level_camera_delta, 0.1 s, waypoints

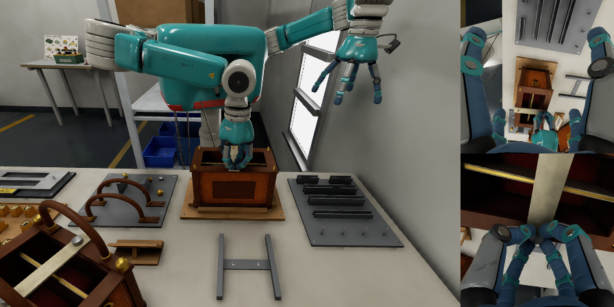R 19 315 460, -1 100 0, 84 1 -54, 11, tips 0 -11 123, 12 0 123, 0 13 123, -13 0 123. L 289 146 533, 0 100 0, 82 0 -57, 126, tips 0 72 124, 73 0 123, 0 -73 124, -73 0 123. Base. Camera 1306, 1 53 85, 100 -3 0

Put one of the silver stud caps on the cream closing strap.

R500500499500500499489t500507497i491500496m499489495r510500495 L500500500500501500500t500500500i500500501m500500500r501500500 B499500500
